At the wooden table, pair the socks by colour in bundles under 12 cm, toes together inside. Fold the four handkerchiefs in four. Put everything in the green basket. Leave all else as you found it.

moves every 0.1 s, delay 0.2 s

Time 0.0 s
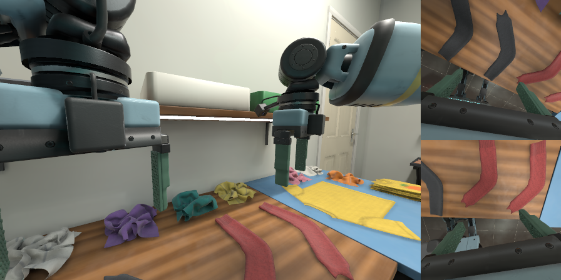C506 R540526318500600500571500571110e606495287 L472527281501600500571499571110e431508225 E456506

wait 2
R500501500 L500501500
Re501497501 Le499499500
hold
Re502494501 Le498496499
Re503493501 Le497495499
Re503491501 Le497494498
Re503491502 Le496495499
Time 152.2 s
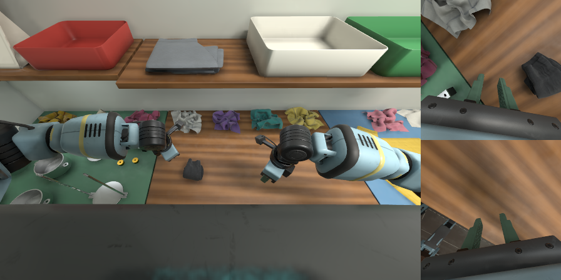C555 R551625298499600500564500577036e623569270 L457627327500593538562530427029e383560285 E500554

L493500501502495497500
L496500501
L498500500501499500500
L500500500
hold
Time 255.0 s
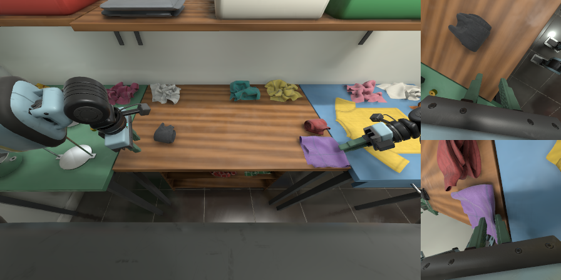C555 R627614321433574499574567501018e634558253 L437599315499599517526517405034e369545268 E500554

R509489502506496493504
R509487502508495490500
R507486503509494489500
R506487503510493489500
R505488503510493489504
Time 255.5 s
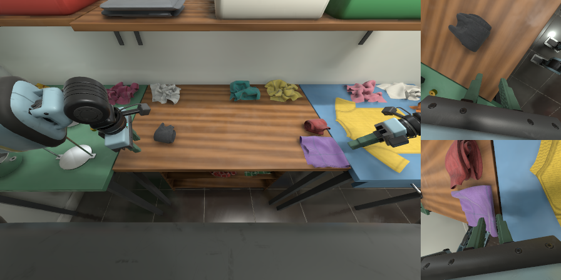C555 R632609322442582503581557511022e637553248 L437599315499599517526517405034e369545268 E500554

R504490504509492490500
R502492504508492491500
R501493504508492492500
R501493504507492493504
R500494505507492493500
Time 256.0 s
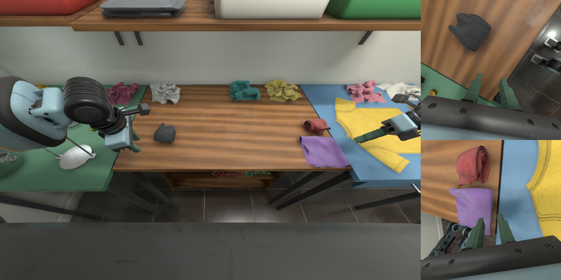C555 R634603324458590511587537532026e640549243 L437599315499599517526517405034e369545268 E500554

R499494506507491493500
R499494506506490494500
R498495506506490494503
R497496507506490493500
R497496507506489493500
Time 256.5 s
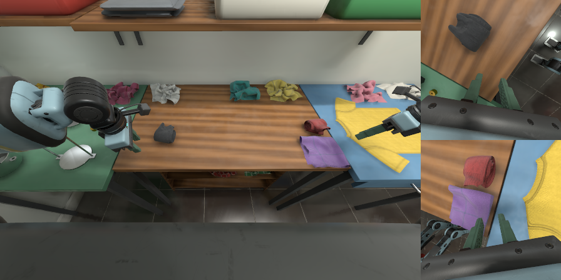C555 R634600327467593516584521551034e640548242 L437599315499599517526517405034e369545268 E500554

R496497506506490495500
R496498506505491496500
R496499504503493497500
R497500503502495498503
R499500502
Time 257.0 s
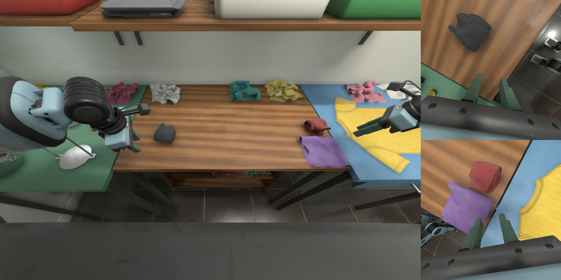C555 R632598330474594521574506567033e640548242 L437599315499599517526517405034e369545268 E500554

hold
R500500500
hold
R500500500500500499500
hold
hold
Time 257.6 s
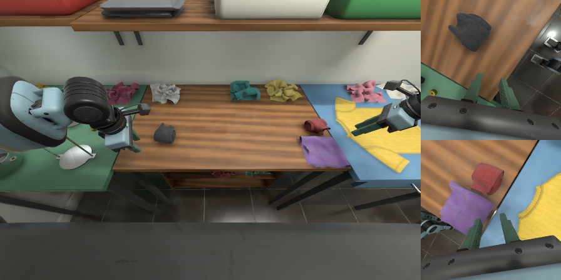C555 R631598331475594521572504569036e640548243 L437599315499599517526517405034e369545268 E500554

hold
R499500499
B501499500
R498500499 B501498500
R497501500 B501497500
R497501499 B502496500
R496500498 B502496500
